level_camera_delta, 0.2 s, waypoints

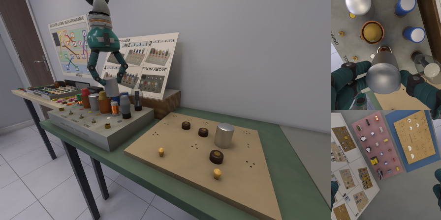R 383 -98 -241, 0 100 1, -66 -1 75, 126, tips 0 -75 146, 12 74 147, -12 74 147. L -185 67 423, 1 100 0, 81 -1 58, 34, tips 0 24 144, 12 -27 146, -12 -27 146. Base. Head 49 23. Camera 235, 0 39 92, 100 0 0

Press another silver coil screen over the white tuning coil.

R500500500 L500511500501500500485t500469486i500527491m500526491
